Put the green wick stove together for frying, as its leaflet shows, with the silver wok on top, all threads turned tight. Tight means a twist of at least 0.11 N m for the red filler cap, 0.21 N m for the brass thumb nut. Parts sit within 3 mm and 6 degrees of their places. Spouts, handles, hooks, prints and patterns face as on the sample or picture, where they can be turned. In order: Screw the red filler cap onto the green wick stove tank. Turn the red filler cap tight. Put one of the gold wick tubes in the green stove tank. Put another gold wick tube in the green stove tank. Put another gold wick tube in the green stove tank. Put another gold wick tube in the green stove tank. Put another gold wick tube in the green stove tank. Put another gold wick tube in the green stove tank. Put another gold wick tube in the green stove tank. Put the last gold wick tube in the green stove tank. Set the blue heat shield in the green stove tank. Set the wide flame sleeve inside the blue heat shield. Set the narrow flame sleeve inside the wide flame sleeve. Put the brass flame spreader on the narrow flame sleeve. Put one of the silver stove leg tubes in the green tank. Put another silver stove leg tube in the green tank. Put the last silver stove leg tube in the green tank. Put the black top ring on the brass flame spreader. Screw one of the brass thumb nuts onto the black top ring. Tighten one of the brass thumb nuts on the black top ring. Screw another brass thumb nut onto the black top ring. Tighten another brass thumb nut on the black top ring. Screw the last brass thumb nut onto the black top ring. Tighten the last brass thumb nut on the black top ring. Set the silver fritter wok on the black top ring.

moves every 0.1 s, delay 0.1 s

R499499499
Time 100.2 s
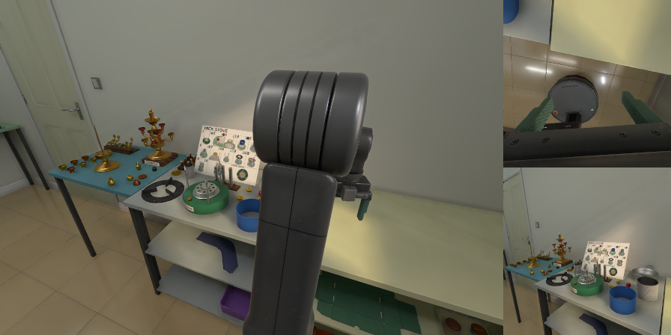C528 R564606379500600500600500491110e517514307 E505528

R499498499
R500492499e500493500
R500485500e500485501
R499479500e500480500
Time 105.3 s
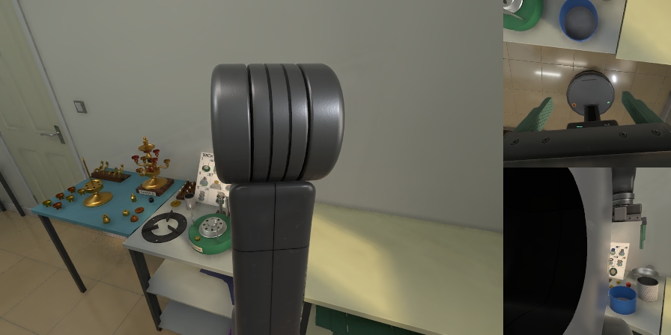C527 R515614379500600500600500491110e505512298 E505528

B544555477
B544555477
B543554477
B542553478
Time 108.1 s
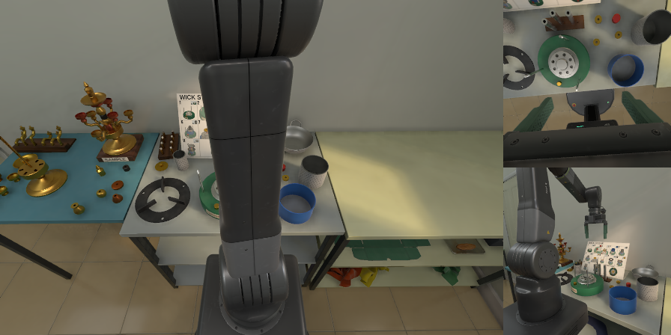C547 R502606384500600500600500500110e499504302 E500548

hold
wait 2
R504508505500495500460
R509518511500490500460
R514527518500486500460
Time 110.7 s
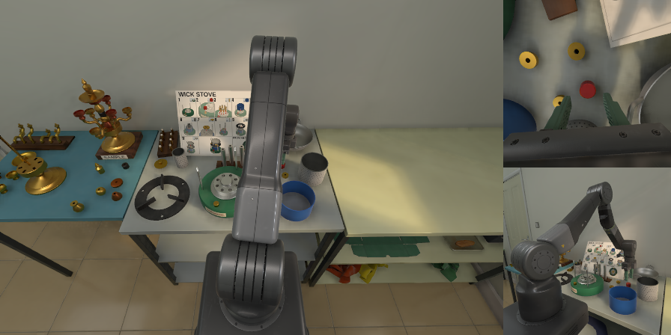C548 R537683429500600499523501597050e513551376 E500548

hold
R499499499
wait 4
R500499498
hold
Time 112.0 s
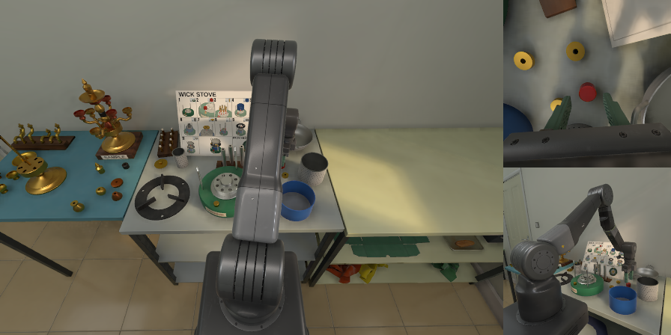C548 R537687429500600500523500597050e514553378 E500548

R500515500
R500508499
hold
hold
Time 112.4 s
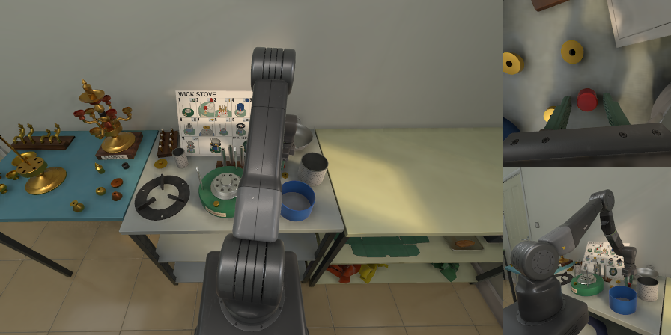C548 R537693430500600500523500597050e514558381 E500548

R499499499500500500497
hold
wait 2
R500499499500499500497
hold
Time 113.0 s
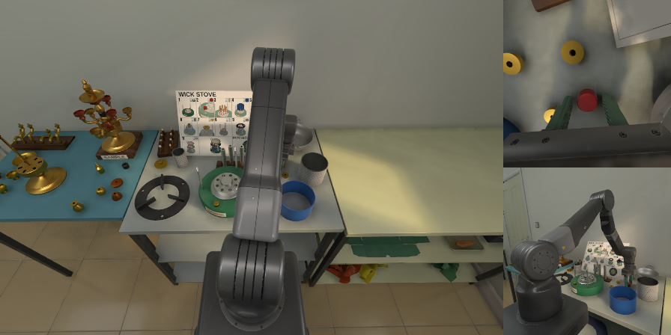C548 R537693430500600500523500597047e514558381 E500548

R500499499500500500497
hold
R500499499500500500497
hold
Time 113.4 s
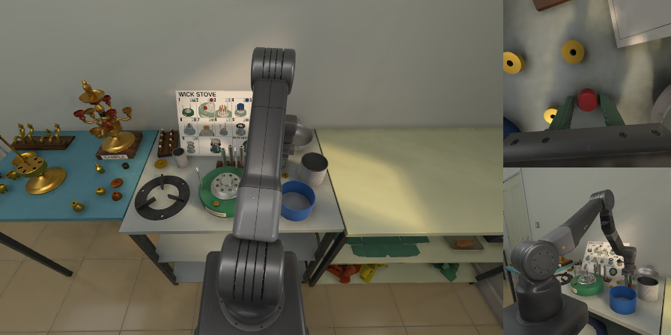C548 R537693429500600500522500598041e514558381 E500548

R499500499500500499497
hold
R499499499500500500497
hold
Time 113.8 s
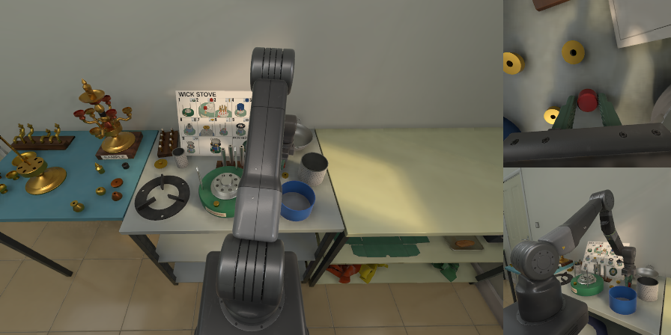C548 R537693429500600500522500598035e514558381 E500548

R500499500500500500497
hold
R500499499501500500497
hold
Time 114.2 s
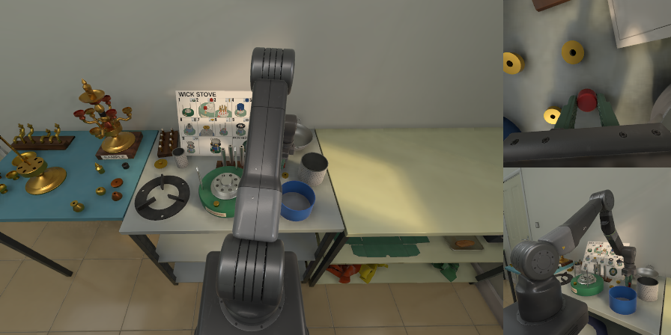C548 R537693430500600499522501598031e514558381 E500548

hold
R500496500
R498490498
R490480491500497500500
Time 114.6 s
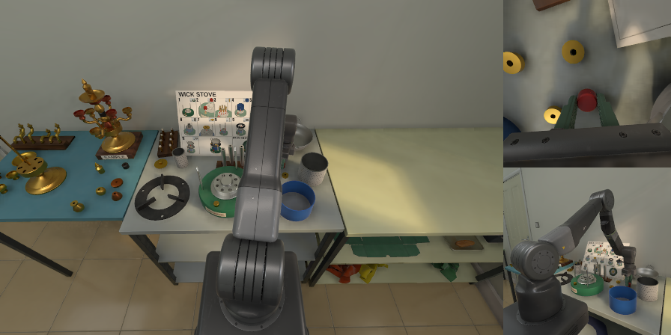C548 R537692429500600500522500598031e514558381 E500548

R481472483500493500500
R472472474500489500500
R466476468500487500500
R463479466499486500500
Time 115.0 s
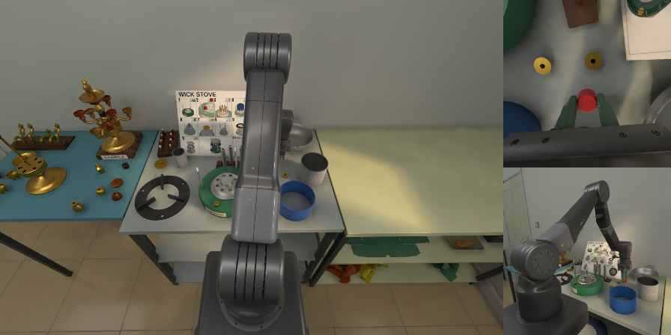C548 R529682423500600500512500599031e509547374 E500548

R462480465499486500500
R462481465500486500500
R462481465500486500500
R462481466500485500500
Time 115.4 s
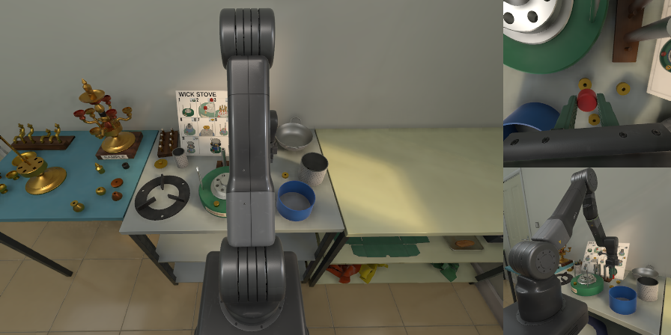C548 R513673408500600500491500600031e498534364 E500548

R463481466499485501500
R463482465499486501500
R462483465500486500500
R461487464500485500500
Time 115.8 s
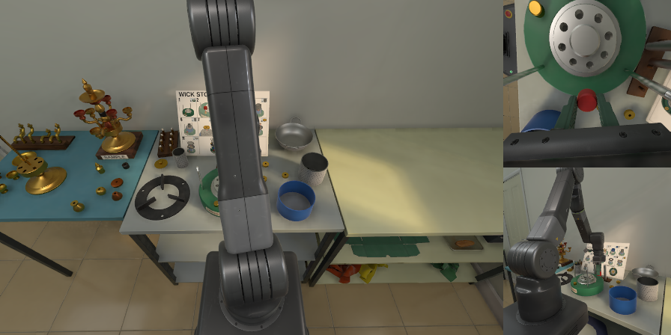C548 R497665393500600500469500595031e489525351 E500548

R461491463499485501500
R461498464499485501500
R463504466500486500500
R468510471500488500500
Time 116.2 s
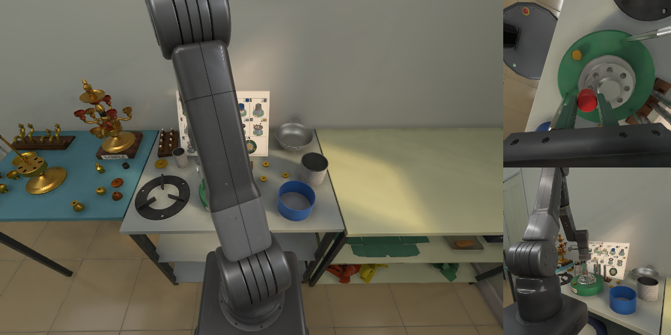C548 R479662378500600500448500586031e479519340 E500548

R476514478500491501500
R487515487500495501500
R496512495
R500507499
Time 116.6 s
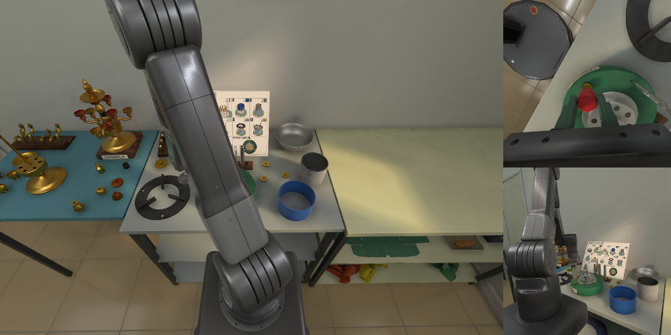C548 R469667368501600500437500578031e469521338 E500548

hold
hold
hold
hold
hold
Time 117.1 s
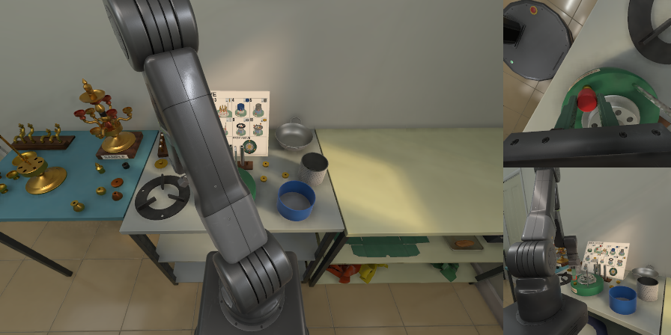C548 R469669368500600500437500578031e468522340 E500548

R502500500
hold
hold
hold
R501507499
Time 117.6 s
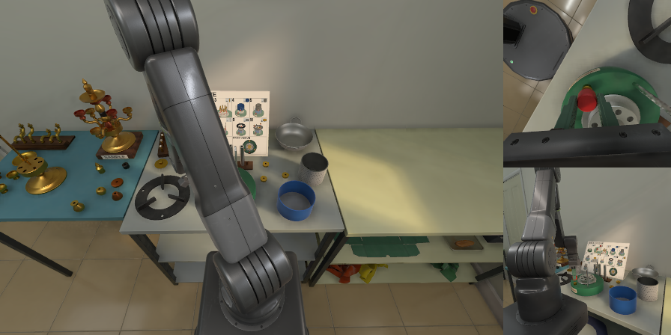C548 R469669368500600500437500578031e468522340 E500548

R501515499500499500500
R500514499
R500509500
R501507499
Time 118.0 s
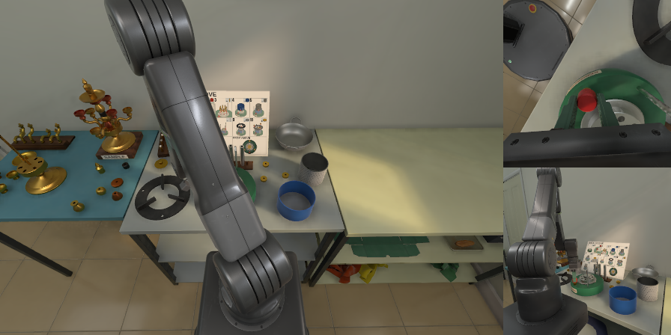C548 R469674368500600500436500577031e465526344 E500548

R501507499
R501506499
R500505499500504500500
R500503499500521500500
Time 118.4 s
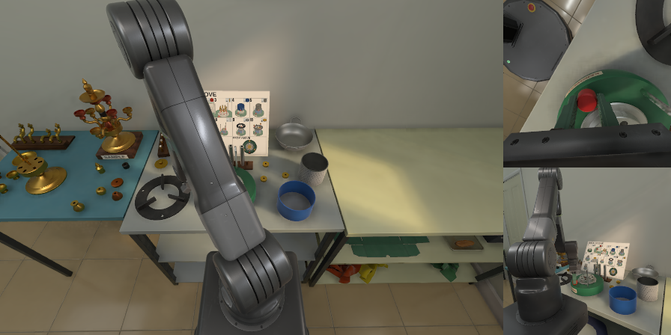C548 R469677368500600500437500578031e464529346 E500548

R500502499500540500500
R501502499500549500500
R501502499500551501500
R501502499500552501500
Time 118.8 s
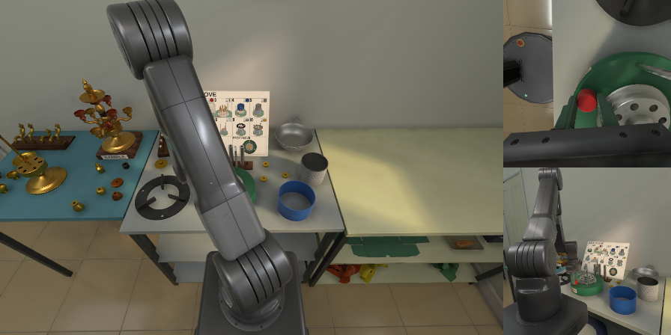C548 R469678368500600500490500600031e463529347 E500548

R501502499500552500500
R500501499500551500500
R500501499500551500500
R500501499500552500500
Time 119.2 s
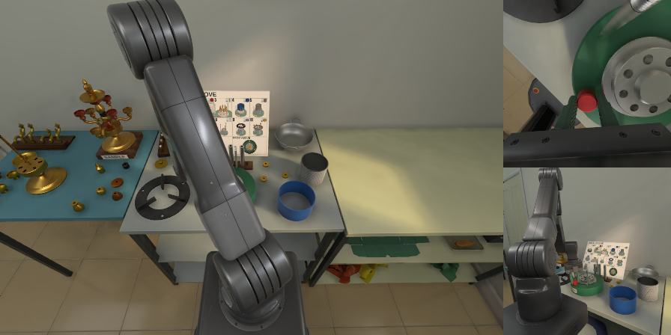C548 R469678368500600500562500578031e463529347 E500548

R501501499500552500500
R501501499500551500500
R500501499500551500500
R500501499500551500500
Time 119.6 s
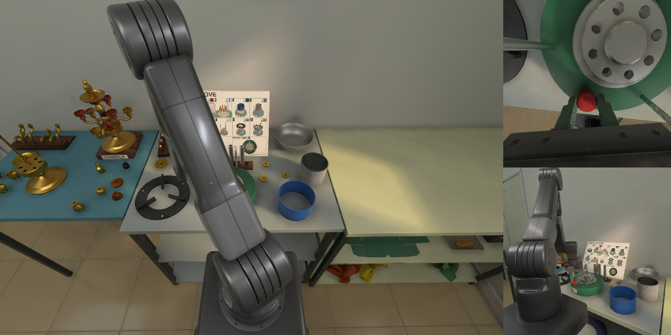C548 R469678368500600500599500513031e463529347 E500548

R500501499500551500500
R500501499500552500500
R500501499500552500500
R500501499500551500500
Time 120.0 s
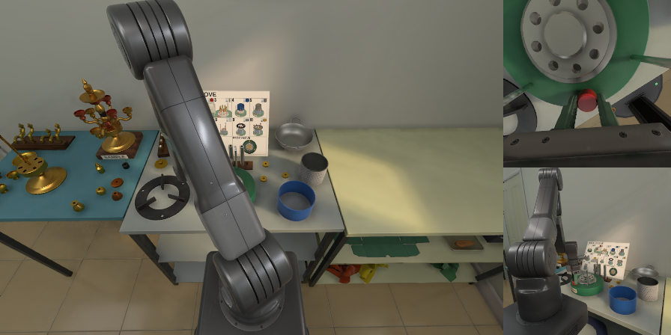C548 R469678368500600500580500440031e463529347 E500548

R500500499500551500500
R500500499500552500500
R500500499500552500500
R500500499500551500500
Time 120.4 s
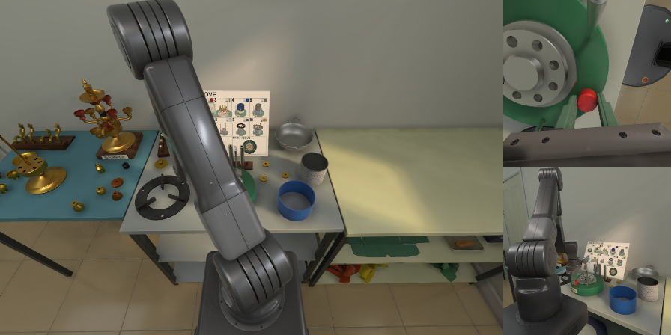C548 R469678368500600500516500401031e463529347 E500548

R500500499500551500500
R500500499500551500500
R500500499501548500500
R500500499501530500500
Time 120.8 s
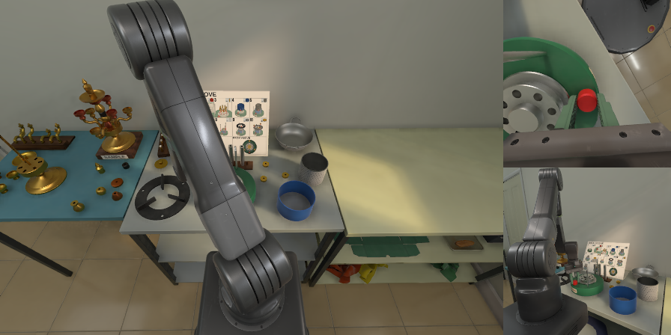C548 R469678368500600500443500418031e463529347 E500548

R500500499500511500500
hold
hold
R500500499500500500511
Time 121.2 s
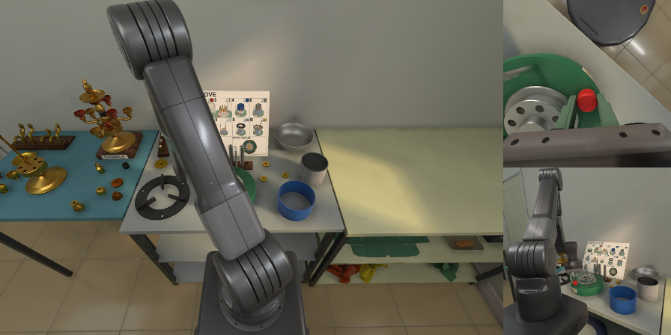C548 R469678368500600500429500429031e463529347 E500548

hold
hold
hold
hold
hold
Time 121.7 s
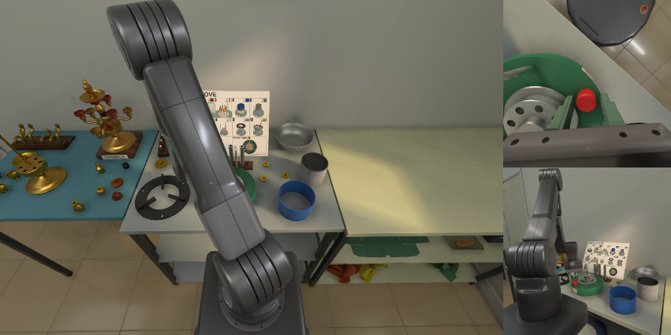C548 R469678368500600500429500429042e463530347 E500548

R501499500500488500500
R501499500500467500500
R501499499500453501500
R501500499500449501500
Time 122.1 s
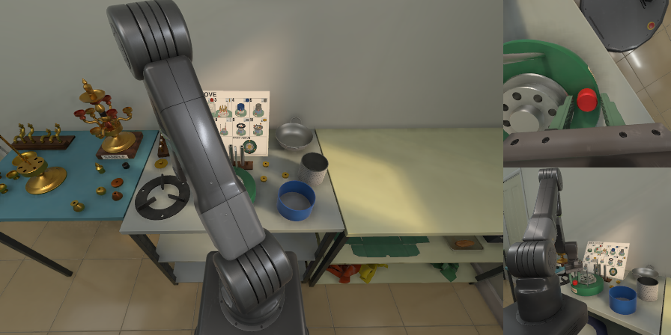C548 R469678368500600500456500410042e463530347 E500548

R501500499500448500500
R501499499500448500500
R500499499500448500500
R500500500500448500500
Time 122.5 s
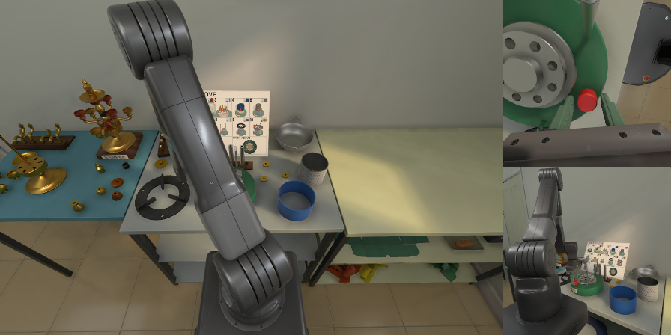C548 R469678368500600500532500405042e463529347 E500548

R501500499500448500500
R501499499500449500500
R501499499500449500500
R501500499500448500500
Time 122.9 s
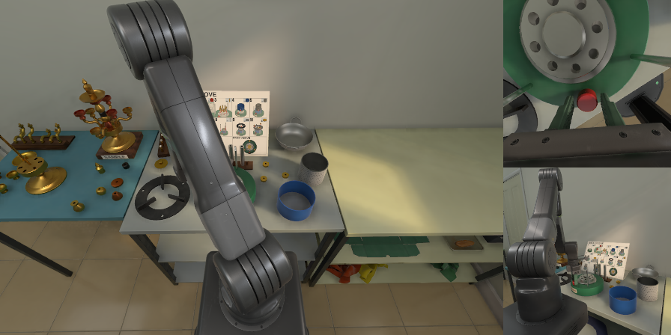C548 R469678368500600500589500455042e463529347 E500548

R501500500500448500500
R500499500500448500500
R500499499500448500500
R501499499500448500500
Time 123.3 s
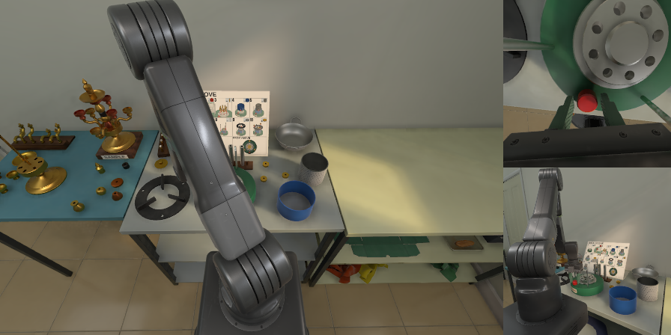C548 R469678368500600500595500532042e463529347 E500548

R501500499500448500500
R501500499500448500500
R501500499500449500500
R501499499500449500500
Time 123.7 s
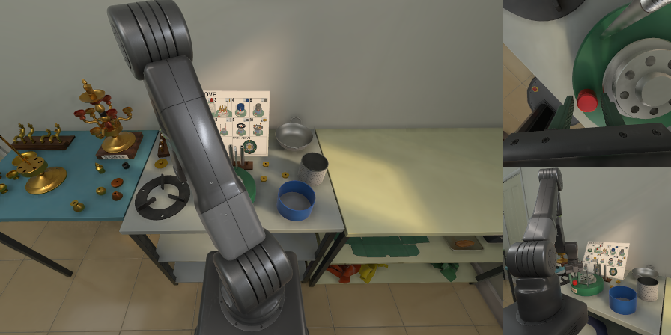C548 R469678368500600500544500590042e463530347 E500548

R500499500500448500500
R500499500500448500500
R501500499500448500500
R501500499500448500500
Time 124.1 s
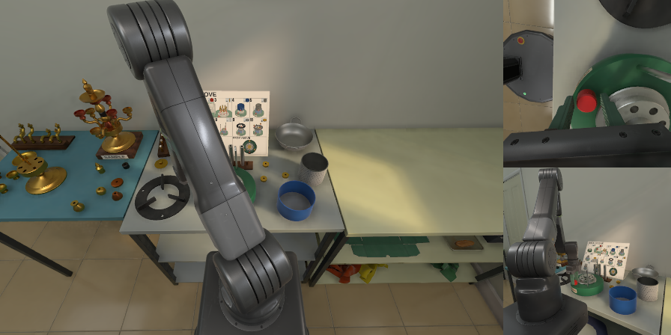C548 R469678368500600500468500595042e463529347 E500548

R501499499500448500500
R501499499500448500500
R501500499500448500500
R500500500500448500500
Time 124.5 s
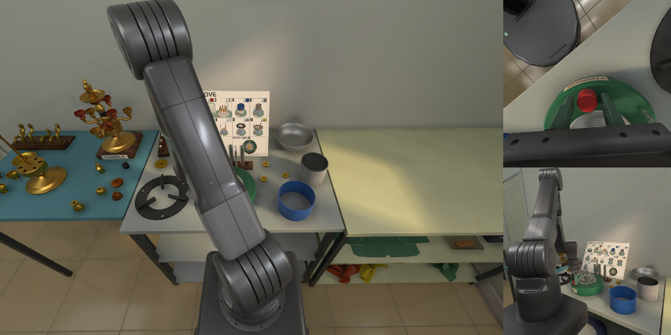C548 R469678368501600500410501544042e463529347 E500548

R500499500500460501500
R501499499500481501500
hold
hold
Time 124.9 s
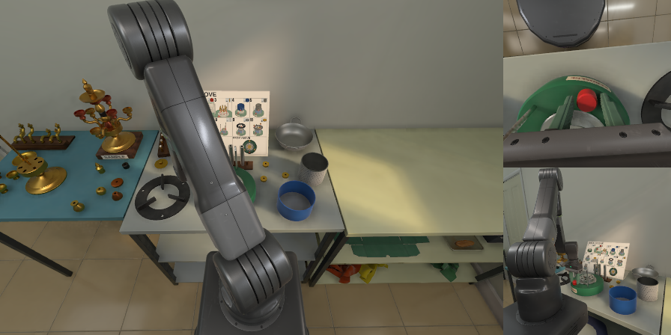C548 R469678368500600500400500499042e463529347 E500548

R500500500500501500497
hold
R501499499
hold
R501499499500500500497
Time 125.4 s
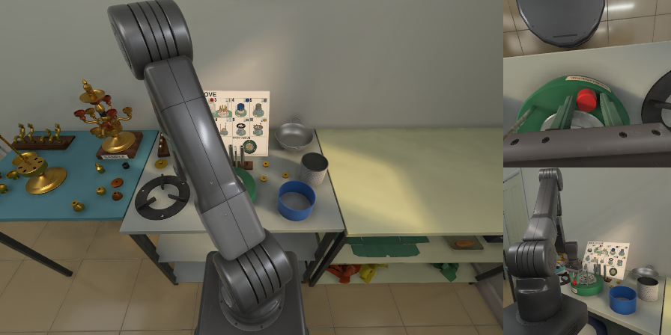C548 R469678368500600500400500500039e463530347 E500548

hold
R500500499500500500497
hold
R501500500500500500497
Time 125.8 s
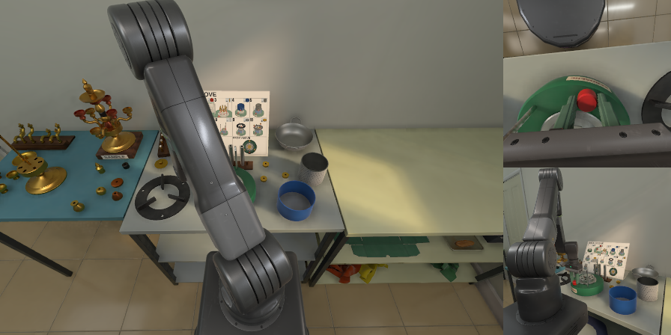C548 R469678368500600500400500500033e463529347 E500548

R501499500
R501499500501500500497
hold
R501499500500511500500
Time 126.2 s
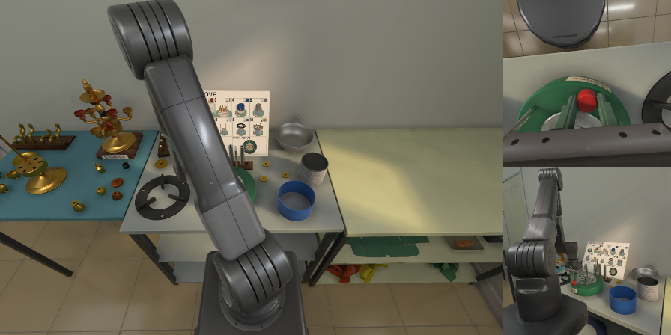C548 R469678368500600500400500500031e463530347 E500548

R501499500500532500500
R501499500500546500500
R501499500500551500500
R501499500500552500500
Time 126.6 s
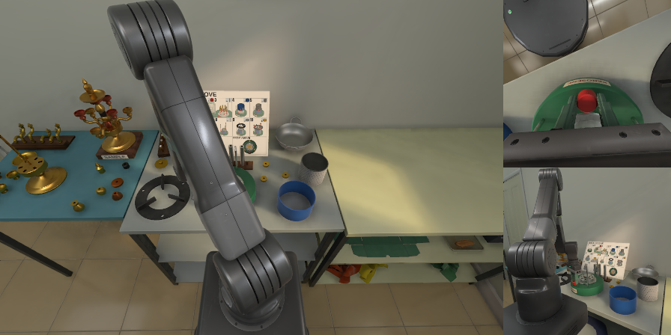C548 R469678368500600499408500539031e463530348 E500548

R501499500500552500500
R501499500500551500500
R501499500500551499500
R501499499500552499500
